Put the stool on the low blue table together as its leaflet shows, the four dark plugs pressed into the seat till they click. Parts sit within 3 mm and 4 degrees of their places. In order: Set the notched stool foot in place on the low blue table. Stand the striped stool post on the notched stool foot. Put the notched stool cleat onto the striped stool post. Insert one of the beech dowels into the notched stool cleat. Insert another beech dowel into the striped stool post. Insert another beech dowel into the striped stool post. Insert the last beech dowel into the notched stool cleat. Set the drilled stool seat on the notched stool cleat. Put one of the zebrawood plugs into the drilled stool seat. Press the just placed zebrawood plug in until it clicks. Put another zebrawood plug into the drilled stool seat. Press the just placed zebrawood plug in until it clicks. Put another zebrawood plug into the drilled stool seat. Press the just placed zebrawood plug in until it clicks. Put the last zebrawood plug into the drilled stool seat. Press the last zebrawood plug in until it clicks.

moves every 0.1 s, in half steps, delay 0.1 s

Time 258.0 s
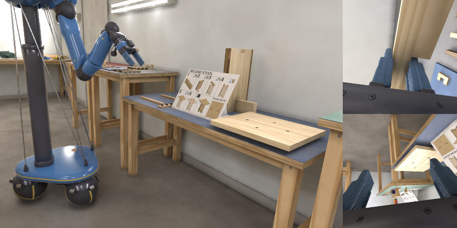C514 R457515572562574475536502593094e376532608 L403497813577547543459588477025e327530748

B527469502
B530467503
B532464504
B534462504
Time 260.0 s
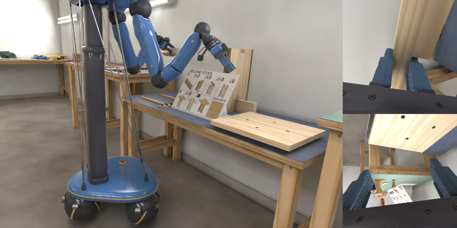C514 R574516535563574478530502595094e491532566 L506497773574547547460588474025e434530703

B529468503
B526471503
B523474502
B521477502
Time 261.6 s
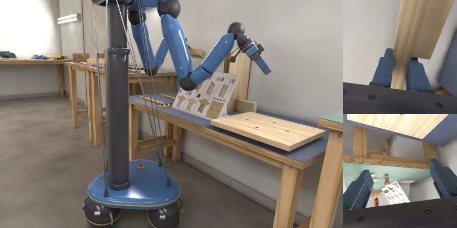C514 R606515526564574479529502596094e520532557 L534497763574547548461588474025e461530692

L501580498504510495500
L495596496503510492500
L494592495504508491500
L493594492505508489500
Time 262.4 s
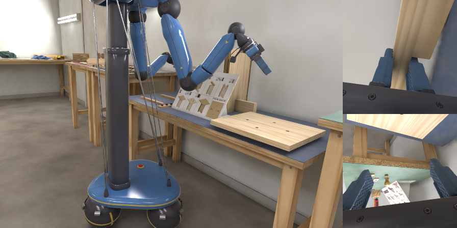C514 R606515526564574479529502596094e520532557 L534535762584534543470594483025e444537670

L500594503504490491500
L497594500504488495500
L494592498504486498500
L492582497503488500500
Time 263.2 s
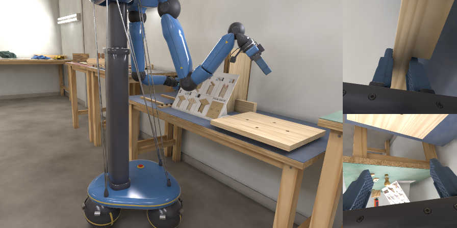C514 R606515526564574479529502596094e520532557 L533573763579528554477596484025e443538667

L500530497
L500520497
L498514499500500500518
hold
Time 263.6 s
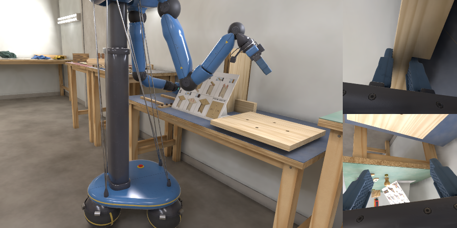C514 R606515526564574479529502596094e520532557 L533580762579528554477596484025e444537668

L498500499
hold
hold
hold
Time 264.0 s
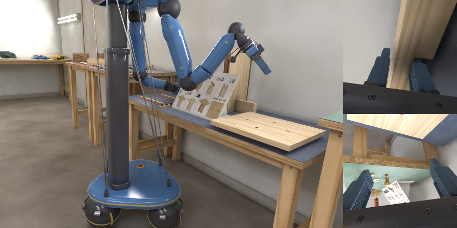C514 R606515526564574479529502596094e520532557 L533580762579528554477596484043e444537668

hold
L501504498
L501508498
L502508501
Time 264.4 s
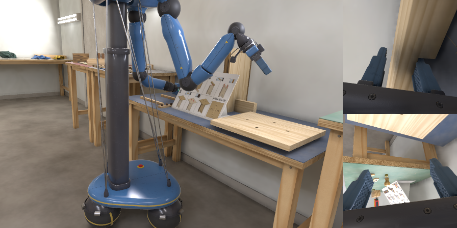C514 R606515526564574479529502596094e520532557 L533581762579528554477596484043e444537668

L498506499
L485500489
L471496479
L466490475
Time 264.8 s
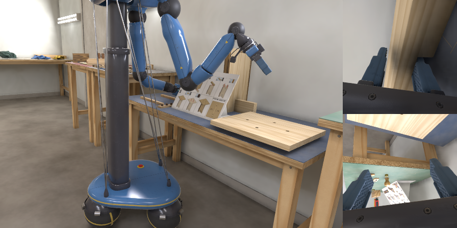C514 R606515526564574479529502596094e520532557 L531582761579528554477596484043e442538665

L465484477
L470466480
L477444483503502500540
L484436488508508506540
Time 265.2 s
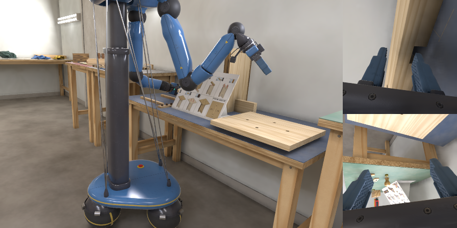C514 R606515526564574479529502596094e520532557 L524576756579528554477596484043e437537657

L486442492512516514540
L489458492522528521539
L491474488530536527500
L494484488532542528500
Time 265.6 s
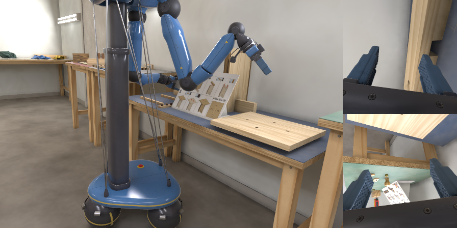C514 R606515526564574479529502596094e520532557 L521565753583532545463593502081e437537656

L495490489531544528500
L497494490533544526500
L498496489531546525500
L498498489531548522500
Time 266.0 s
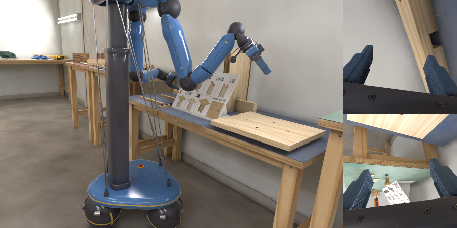C514 R606515526564574479529502596094e520532557 L520563751587542525452579538084e440538663

L500500490530548520500
L500502493530548517500
L502502494531550515500
L502504497531552515500
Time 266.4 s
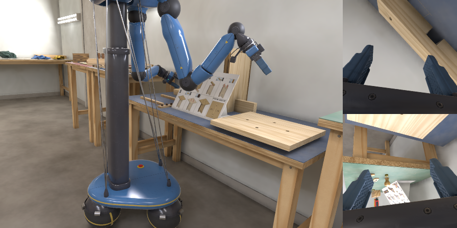C514 R606515526564574479529502596094e520532557 L519563749586551504462559571084e444537673

L503504500529552514500
L503504502529552511500
L504504508530552510500
L505504511530552510500
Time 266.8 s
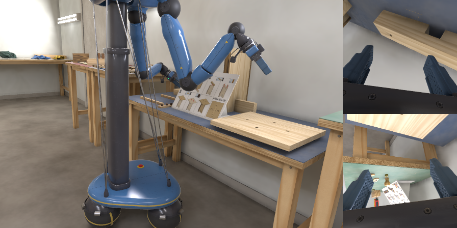C514 R606515526564574479529502596094e520532557 L520564749578561483491537593084e448534685

L505504514530552510500
L504504518528552508500
L505504521527552510500
L504504525527552510500
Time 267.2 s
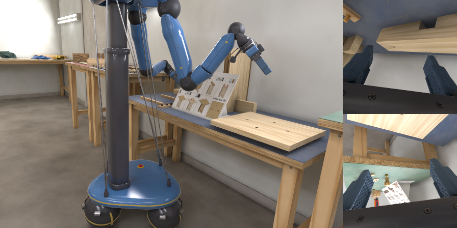C514 R606515526564574479529502596094e520532557 L521566753563571469528516595084e455529698

L502506528529552511500
L498508533529552514500
L492506538527552517500
L485506544527552520500
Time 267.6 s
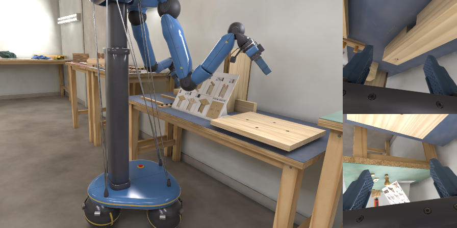C514 R606515526564574479529502596094e520532557 L521567759542583464563501577084e463521710

L482506544526546519500
L490502527516528512500
hold
L497500500502500501500
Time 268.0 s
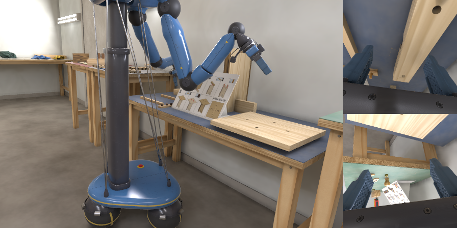C514 R606515526564574479529502596094e520532557 L519568767522592468582500557084e468516715

hold
L503502502
L516512509
L529524518
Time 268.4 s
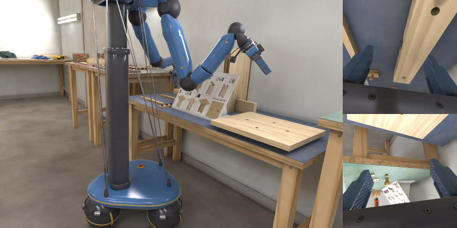C514 R606515526564574479529502596094e520532557 L519569767522592468582500557084e469515716

L533528522500498500500
L531530518
L521532508
L510534500
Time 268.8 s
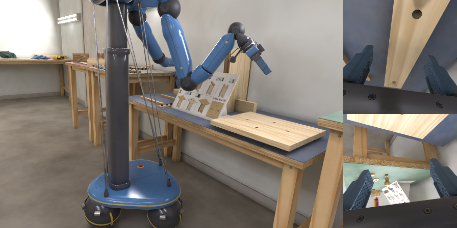C514 R606515526564574479529502596094e520532557 L526576771522592468582500558084e474507722

L506536495
L508534493
L504522495502500501500
L501506498
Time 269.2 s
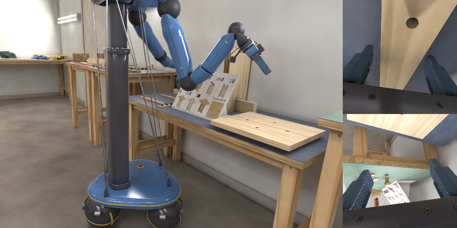C514 R606515526564574479529502596094e520532557 L527583770522592468582500558084e476505723

hold
L500498500500500500463
hold
hold
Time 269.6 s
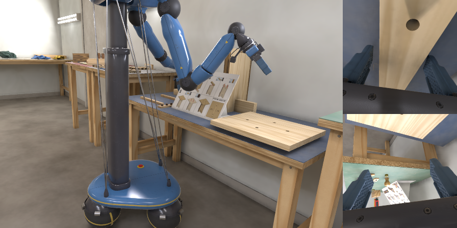C514 R606515526564574479529502596094e520532557 L527584770522592469582500558084e476505723

hold
hold
hold
hold
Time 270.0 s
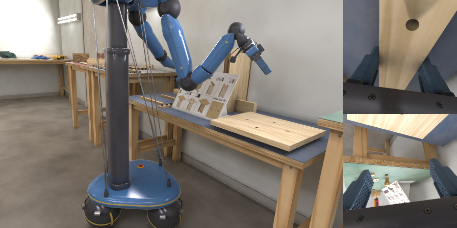C514 R606515526564574479529502596094e520532557 L527584770522592469582500558060e476505723

hold
L498496499
L495478496
L487456491
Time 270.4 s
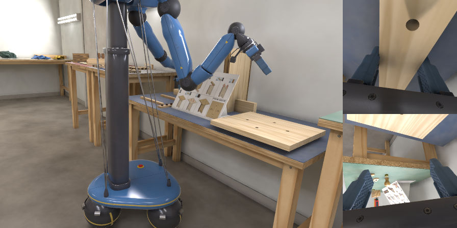C514 R606515526564574479529502596094e520533557 L527582770521593469582501558060e475507721

L471444476
L456444462
L465462470
L485482489
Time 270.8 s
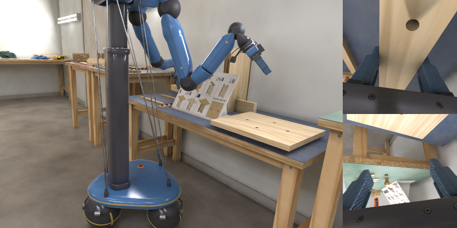C514 R606515526564574479529502596094e520532557 L520572764522593470582500558060e468518712

hold
hold
hold
hold
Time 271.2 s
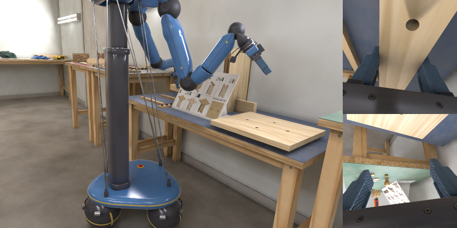C514 R606515527564574479529502596094e520532557 L520572764521593469582501558060e468518712

hold
L498494499497500498500
L498494499
hold
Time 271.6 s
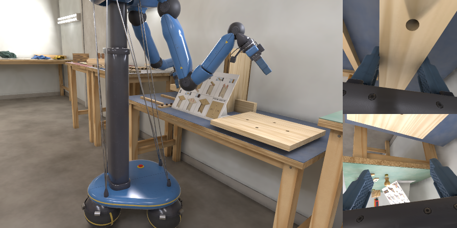C514 R606515526564574479529502596094e520532557 L519572764522592468582500558060e468518712

hold
hold
R498498499 L500492497
R498492499e500492500 L498486499e498494499
R500480497e500480500 L500476500e498482499
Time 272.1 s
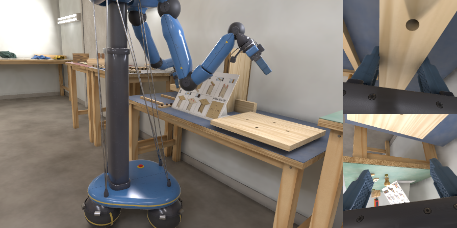C514 R606515526564574479529502596094e520532557 L519572764522592469582500558060e468518712

R500470497e499470502 L500466500e500468500
R498462499e500462500 L498456499e500462500
R498454499e504458498 L498448499e500460500
R498452499e507458498 L498446499e500460500
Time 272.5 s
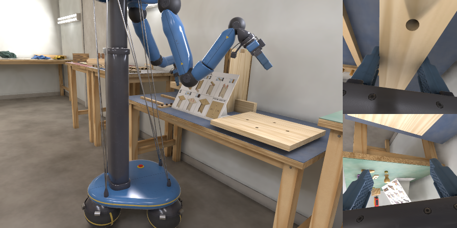C514 R606509526564574479529502596094e521526557 L519566764522592469582500558060e468512712

R498458499e503460500 L500452500e500462500
R498462499e500462500 L500458500e500462500
R498464499e499462502 L500460500e500462500
R500460497e500462500 L498456499e500462500
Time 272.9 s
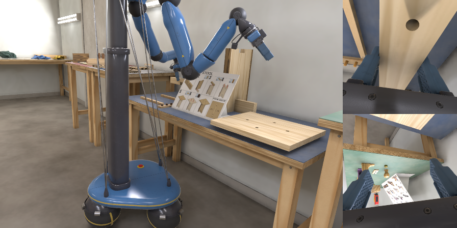C514 R606498526564574479529502596094e522515557 L519555764522592469582500558060e468501712

R500462497e500462500 L498456499e498462499
R498464499e497462500 L500458497e498462499
R498462499e499462502 L500456497e500462500
R498462499e500462500 L500456500e500462500
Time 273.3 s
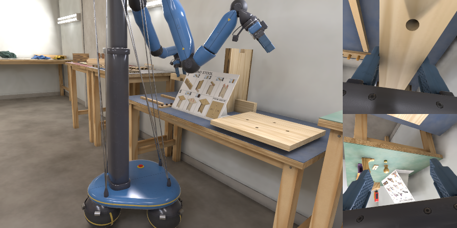C514 R606489526564574479529502596094e522507557 L519546764522592469582500558060e468493712

R500464497e500462500 L500460500e499462502
R500462497e500462500 L498458499e500462500
R498462499e499462502 L498458499e498462499
R498462499e499462502 L498458499e500462500
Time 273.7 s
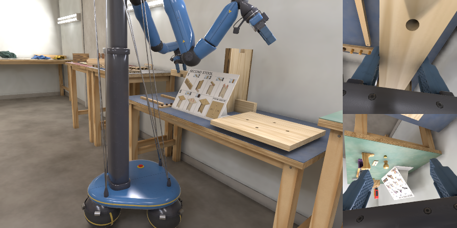C514 R606481526564574479529502596094e522498556 L520538764522592469582500558060e468485712

R498462499e499462502 L498458499e500462500
R498462499e500462500 L498456499e500462500
R498462499e500462500 L500456500e500462500
R500462497e500462500 L500456500e500462500
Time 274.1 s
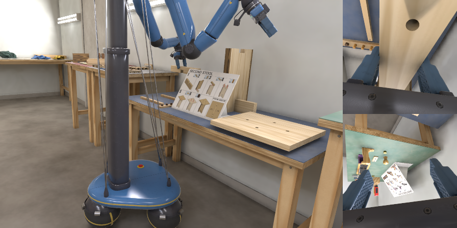C514 R606473526564574479529502596094e522490556 L519530764522592469582500558060e468476712

R500464497e497462500 L498458499e500462500
R500468497e493462502 L498462499e498462499
R498476499e489466505 L498470499e500462500
R498486499e492478504 L498480499e500476500
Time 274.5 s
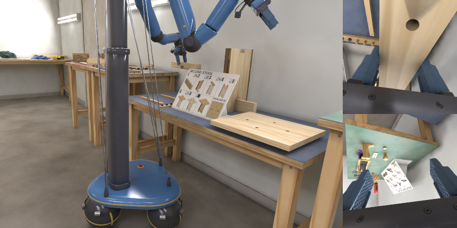C514 R606465526564574479529502596094e521482557 L519522764522592469582500558060e468468712

R498494499
hold
hold
hold
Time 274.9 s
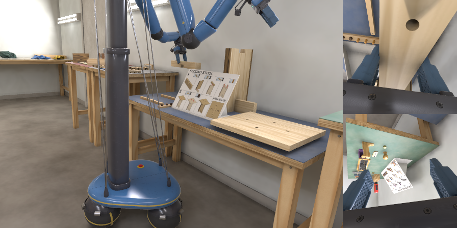C514 R606464526564574479529502596094e520481557 L519521764522592468582501558060e468467712

hold
L535476473499492494500
L568458448499486492500
L579450436496486492500
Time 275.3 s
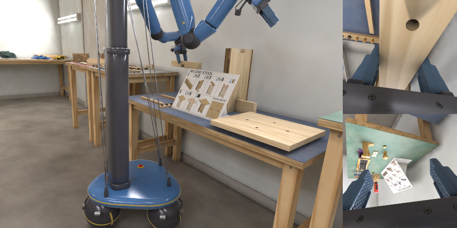C514 R606464527564574479529502596094e520481557 L525518760525592470579499561060e469469708

L576448437494488491500
L573444437493490492500
L572444436490492493500
L569444436490494493500
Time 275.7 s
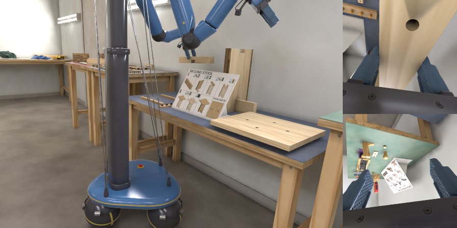C514 R606464526564574479529502596094e520481557 L542508746532590470572497569060e474470703

L567444435489494495500
L567444432489496495500
L565444431489498495500
L564444430490500497500
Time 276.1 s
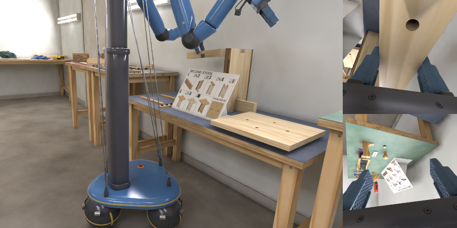C514 R606464526564574479529502596094e520481557 L557497732536587465569500572060e481468699

L560446428488500499500
L559446427490500500500
L554448426492502501500
L554450423493504500500
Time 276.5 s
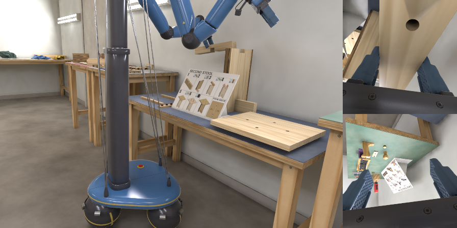C514 R606464526564574479529502596094e520481557 L571486716535585460569505572060e490464696

L552454422494506501500
L550456418496506502500
L547456415499506502500
L544462413503506502500
